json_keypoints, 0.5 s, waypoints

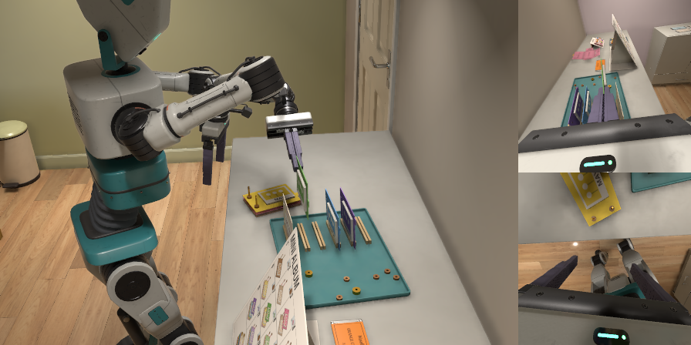R 276 -56 964, -12 9 -99, -61 -79 0, 128. L 442 -270 1026, -28 -85 -45, -95 32 0, 1. Base. Camera -197 -1456 1761, 35 80 -49, 90 -43 -6
{"right": {"points": [290.2, -66.9, 1082.6, 321.4, 2.7, 964.1, 231.4, -114.8, 963.7]}, "left": {"points": [475.4, -168.6, 1080.3, 431.7, -266.7, 1025.7, 452.0, -273.4, 1025.8]}, "base": [0.0, 0.0, 0.000]}

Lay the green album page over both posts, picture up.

{"right": {"points": [290.3, -66.9, 1082.8, 321.5, 2.8, 964.2, 231.5, -114.7, 963.9]}, "left": {"points": [498.6, -120.0, 1106.7, 463.2, -226.7, 1063.5, 483.0, -230.1, 1060.4]}}
